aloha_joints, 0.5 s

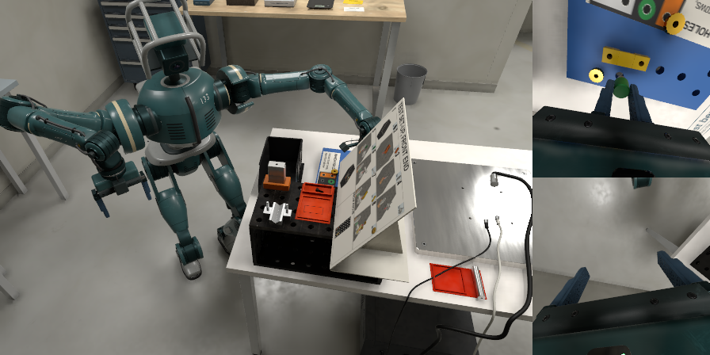R joints -15 127 29 113 127 -84 36, 370 -307 268, 0 0 -100, 0 100 0, 110. L joints 103 61 -113 70 -80 81 -125, 512 475 88, 0 0 -100, -74 67 0, 24. Torso joints 254. Base. Camera 1209 -323 1022, -64 36 -68, 52 85 -4
[1.795, 1.062, -1.971, 1.218, -1.399, 1.421, -2.181, 0.22, -0.259, 2.223, 0.501, 1.978, 2.214, -1.470, 0.625, 1.00, 0.254, 0.000, 0.000, 0.000]

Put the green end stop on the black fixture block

[2.035, 1.220, -1.995, 1.574, -1.418, 1.595, -1.659, 0.09, -0.259, 2.223, 0.501, 1.978, 2.214, -1.471, 0.624, 1.00, 0.254, 0.000, 0.000, 0.000]
